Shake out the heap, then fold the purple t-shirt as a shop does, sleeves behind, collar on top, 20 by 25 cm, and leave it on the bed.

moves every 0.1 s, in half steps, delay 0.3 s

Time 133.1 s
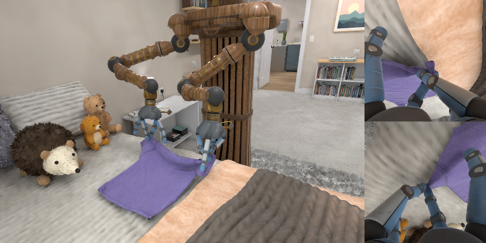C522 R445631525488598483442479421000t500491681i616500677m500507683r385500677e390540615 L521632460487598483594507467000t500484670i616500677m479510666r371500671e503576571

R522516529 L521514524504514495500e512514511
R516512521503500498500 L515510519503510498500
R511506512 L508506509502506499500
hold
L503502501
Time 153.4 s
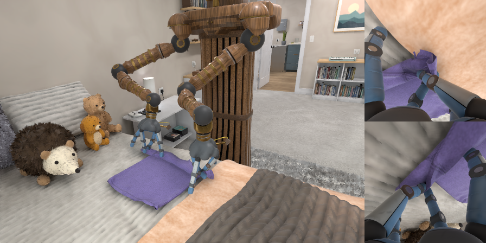C522 R439647517477592469446461425000t500491681i616500677m500507683r385500677e393552616 L515647451500600500586500448000t500484670i616500677m479511665r371500671e502577554

R523504528 L522506526
R523504528 L520506527e501500519
R523504528 L520504527
R520504527e500500507 L520504527
R520504527e499498503 L523504528
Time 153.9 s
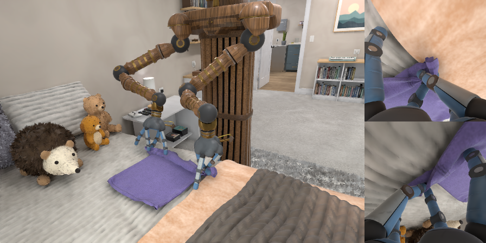C522 R444648524475590465447457427000t500491681i616500677m500507683r385500677e394555621 L521647458500600500586500448000t500484670i616500677m479511665r371500671e504580561

R522504526 L523504528
R522502526 L522502526
R523502528 L522502526
R519504526 L520504523
R518502519 L518504519e501496512
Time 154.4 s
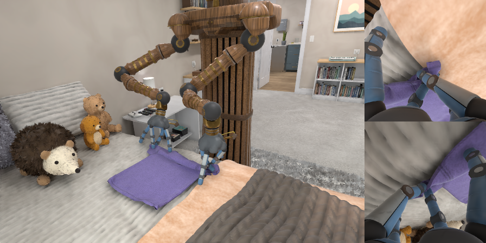C522 R450648531475590465447457427000t500491681i616500677m500507683r385500677e394557624 L526648466500600500586500448000t500484670i616500677m479511665r371500671e505581567

R514502514 L514502517
R511502512 L511502512
hold
hold
hold
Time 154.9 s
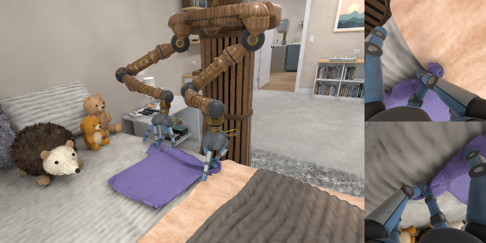C522 R454649537475591465447458427000t500491681i616500677m500507683r385500677e395559626 L530648472500600500586500448000t500484670i616500677m479511665r371500671e507582573

hold
hold
hold
R501496497502500499500 L499496498
R497490492505500497500 L496490493
R492484488508500497500 L494486487
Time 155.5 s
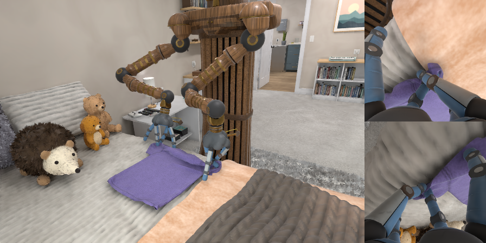C522 R455649538475591466446458427000t500491681i616500677m500507683r385500677e395560627 L531648472500600500586500448000t500484670i616500677m479511665r371500671e507582573

R489482483509500496500e487468477 L492484484
R487484477510500493500 L487484480
R483488475512500492500 L484488477
R482494473512500492500 L482494473
R481498472511500491500 L481500472e488488474
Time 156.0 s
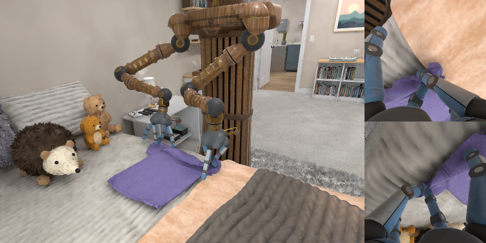C522 R453646536478593470445463425000t500491681i616500677m500507683r385500677e394556624 L529645470500600501586500448000t500484670i616500677m479511665r371500671e506581571

R480500470512500489500 L481502472e488486474
R480500470513500491500 L481502472e491490475
R480504470512500492500 L481504472498500501500e493492476
R481508472511500491500 L483508475
R484512477511500491500 L486512478
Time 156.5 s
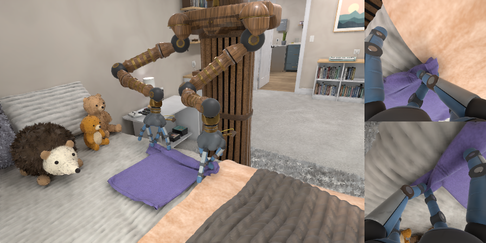C522 R448644529486597482443477421000t500491681i616500677m500507683r385500677e392550618 L524643462500600501586500448000t500484670i616500677m479511665r371500671e504579564

R487514480510500493500 L489516481
R491514487507500496500e502494477 L491516487
R495510489505500497500 L494512492
R497506495 L499506496
hold
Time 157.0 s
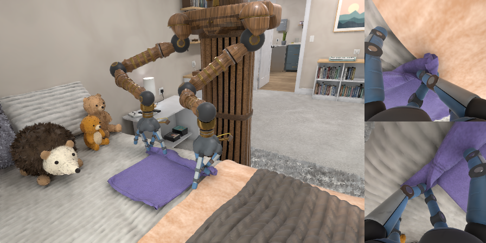C522 R442646522494600493442490419000t500491681i616500677m501507683r385500677e393548611 L519646455500600500586500448000t500484670i616500677m479511665r371500671e503578558

hold
hold
hold
Rt500535474m499448459r499500500 Lt500487489m519521482
Rt500523482i508500496m499463473r492500496 Lt500502500i508500496m518510491r496500497
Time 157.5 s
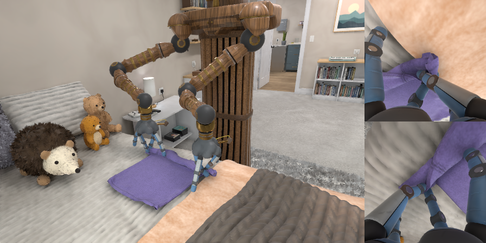C522 R442648520496600495441493419000t500491681i616500677m501507683r385500677e393548609 L518647454500600500586500448000t500484670i616500677m479511665r371500671e503579557

Rt500500493i517500491m499492490r483500491 Lt500522507i517500491m518486506r489500492
R503500501t500484498i523500487m499518498r474500484 Lt500539510i528500482m518465513r490500492
Rt500481500i520500487m500524499r478500486 Lt500543511m519461515r492500493
Rt500480501i514500489m500526497r485500488 Lt500539507i513500490m520456515r495500496
Rt500492500i509500492m500513499 Lt500523501i506500494m514473507
Rt500499500m500503499r496500496 Lt500515501i503500497m504493502
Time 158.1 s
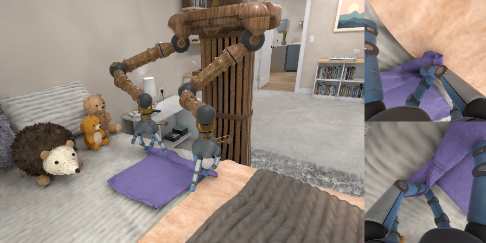C522 R442648520496600495441493419008t500483677i634500667m500511678r364500666e393548609 L518647454500600500586500448000t500505675i636500666m484499668r363500665e503579557

Rt500503500m500498501 Lt500544507i499500500m500518494r495500495
Ri501500499r495500496 Lt500517500i495500504m497554484r501500500
Rt500501500r495500496 Lt500491489i492500506m498572467r505500504
Rr495500496 Lt500471484i492500506r506500505
Rr498500498 Lt500484491i492500506m500530479r505500504
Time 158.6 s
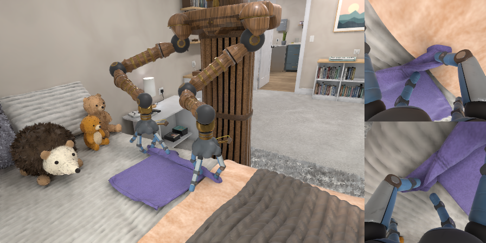C522 R442648520496600495441493419038t500472679i646500657m500529679r358500661e393548609 L517647454500600500586500448059t500554684i644500659m501476677r358500662e503579557

Lt500502500i492500505m500502499r505500503
Lt500507502i492500505m500493506r505500503
Lt500512503i492500505m500485512
Lt500508502i494500504m500489509r504500503
Lt500493498i495500503m500507494
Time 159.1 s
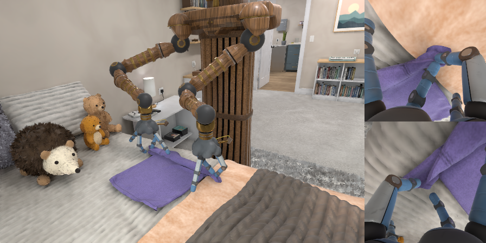C522 R442648520496600495441493419036t500472679i646500657m500528679r354500657e393548609 L518647454500600500586500448000t500543675i632500667m500529659r369500670e503579557

Lt500481494i495500503m500522479r503500502
Li494500503m500522479r498500498
Li494500503m500511488r497500498
Lt500507507i519500488m500459526r481500486
Lt500488505m500440523
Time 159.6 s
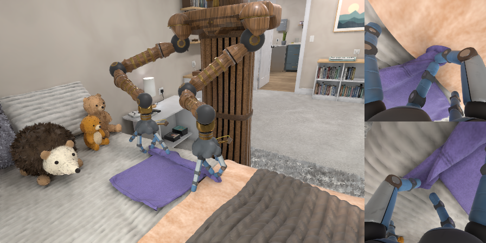C522 R442648520496600495441493419036t500472679i646500657m500528679r354500657e393548609 L518647454500600500586500448000t500539674i624500673m500531657r375500673e503579557

Lm500446521r486500489
Li511500491
Lm500484501r495500496
Lr492500492
Lt500501500m500495500r491500492
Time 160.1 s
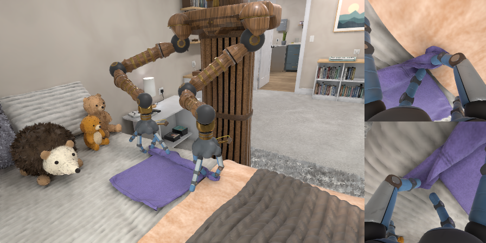C522 R442648520496600495441493419036t500472679i646500657m500528679r354500657e393548609 L518647454500600500586500448027t500530679i641500662m500483678r360500663e503579557

Lr495500496
Lr495500496
Lr498500498
hold
Lr499500499
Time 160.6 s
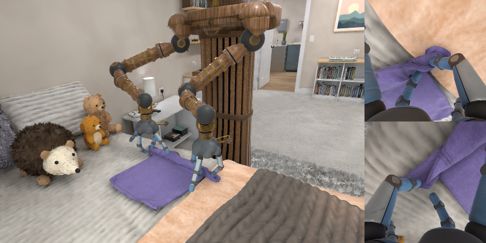C522 R442648520496600495441493419036t500472679i646500657m500528679r354500657e393548609 L518647454500600500586500448035t500528679i646500657m500473679r355500659e503579557

hold
Lr497500497
R503490501 L503492501
R503474501 L503474501
R503456501 L503456501r497500497e486476493
R504444502502500499500 L503446501e482470491
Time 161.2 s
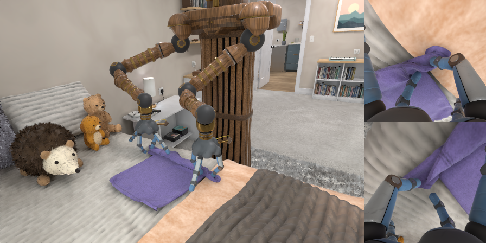C522 R442648520496600495441493419036t500472679i646500657m500528679r354500657e393548609 L518647454500600500586500448036t500528679i646500657m500472679r356500659e503579557

R511440505505500497500 L507442507e484474494
R523444509507500496500 L517442515e486480500
R528452510506500494500 L521452520e491484504
R527464511507500496500 L521466520e493490504
R520480508 L514480514
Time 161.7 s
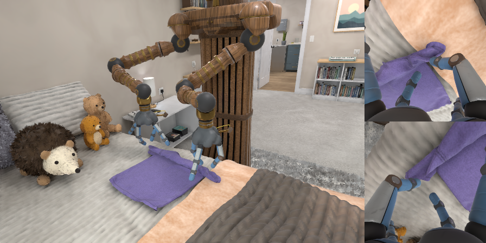C522 R443633521497600496441496419036t500472679i646500657m500528679r354500657e391541609 L518633455500600500586500448036t500528679i646500657m500472679r357500660e500574557

R511494502502500499500 L508494504
hold
hold
hold
R504500502
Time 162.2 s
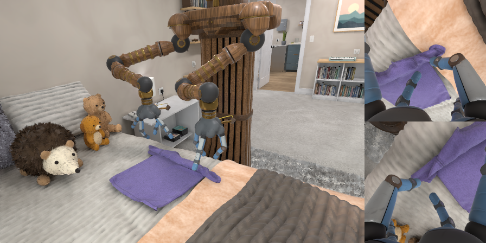C522 R448627523500600500441500419036t500472679i646500657m500528679r354500657e390538607 L522626458500600500586500448036t500528679i646500657m500472679r357500660e499572559

hold
Le511516495
Le523534494
Le526540492
Le527538489
Le528536488
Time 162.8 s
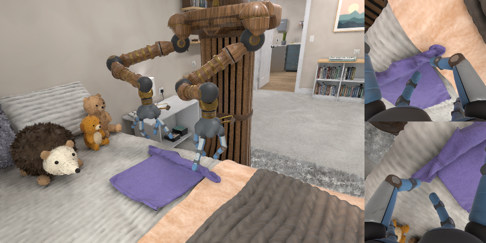C522 R448627523500600500441500419036t500472679i646500657m500528679r354500657e390538608 L522626458500600500586500448036t500528679i646500657m500472679r357500660e500574559

Le528536488
Rt500501500 Lt500499500m500501500r497500498e527534487
R506500501m500499500r501500500 L507502500499498503500t500498499m500502499
R511500502497500502500t500504498i497500502m500494497r503500503 L513500498499494503500t500495498i497500503m500507497r500500499e492490496
R519502507495500503500t500502500i501500500m500497500r499500500 L518500498498488504500t500498500i500500501m500502500r499500499e481476496
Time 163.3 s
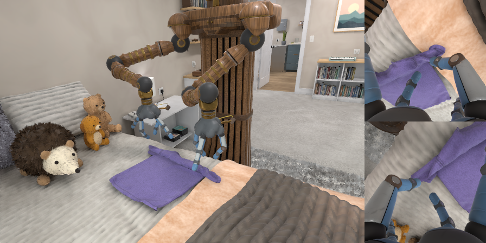C522 R448627523500600500441500419036t500472679i646500657m500528679r354500657e390538608 L522626458500600500586499448036t500528679i646500657m500472679r357500660e508585558

R523502509494500506500t500503499i500500501m500496499r500500501 L523500499498484504500t500497499i499500501m500504499r500500501e477474498
R527502508493500507500t500506498i497500503m500492497r503500503 L526500499496482505500t500502501i501500499m500497502r498500499e473468499
R532502508490500507500t500499501i499500500m500502501r500500499 L529500497496480505500t500499500m500501500e467458501
R534502508488500508500t500502499i499500501m500496498r501500500 L531500499496478505500t500495498i500500499m500507497r503500502e473464499
R534502508488500508500t500497501i505500496m500504502r498500498 L529500500493478504500t500501500i503500497m501500500r500500499e486478500
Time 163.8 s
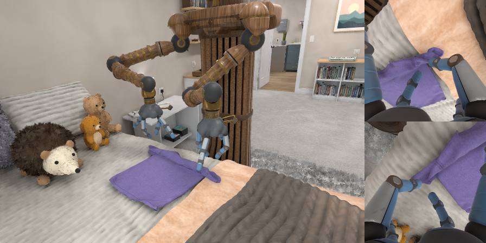C522 R451627524498600497441496419029t500475678i646500657m500524678r354500658e390538607 L525626458498600498590501456029t500524678i646500658m500476678r354500658e508585558

R533504507491500508500t500499501i503500497m500503502 L526500499495478503500t500502501i505500496m500498501r499500499
R531504506491500508500i504500496 L524500501496478505500t500503502i503500497
R529504504490500507500t500499501 L523502502496478505500i505500496
R531504503490500507500i503500497 L519502504494478506500
R530506502491500508500e508506476 L518502505494478506500
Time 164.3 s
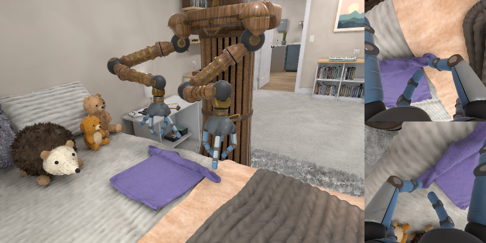C522 R459627526490599487442484420027t500476678i643500660m500523677r355500658e392541605 L532625457494600493597504475027t500524678i641500662m500478677r355500658e502578558

R529506500489500509500e508504473 L517502503497478507500e498498501
R528506498489500509500i503500497 L514502503498480508500e510518501
R528506498490500507500i503500497 L515504504498480508500e519530504
R527506497490500507500i506500494 L515504504498478508500e523530506
R524506496491500508500i507500494 L513504506497478509500e523530506
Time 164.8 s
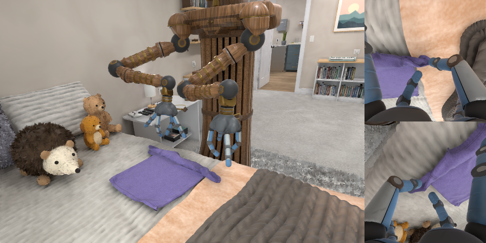C522 R466628526483596477443472423030t500475679i640500663m500525679r354500658e394545600 L537625458490599487599510497030t500525679i646500657m500475678r354500657e502576560

R524508493491500508500 L513504506497480509500e523530509
R525510491488500508500 L512504504497480509500e523528509
R526512488488500508500 L511504505497478509500e523524509
R527518489491500508500 L512506507498478508500e524526511
R526524488493500507500 L512506507498480508500e525524512
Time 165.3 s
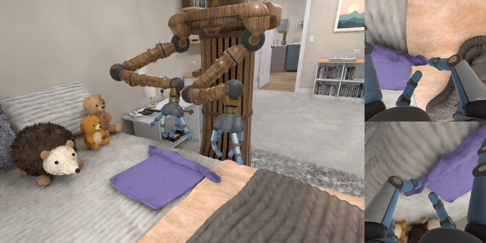C522 R473629525477592469446461426030t500475679i643500660m500525679r354500658e398550593 L540626459485597482597518517030t500525679i646500657m500475678r354500657e508585563

R524528486493500504500 L510506508497480509500e524522515
R521530488493498504500 L508504509498480511500e523522516
R519530489493498504500 L511504509498480511500e524522515
R519530489493500504500 L509506511496480512500e524520518
R518530488493500504500 L509506511496482512500e523518521
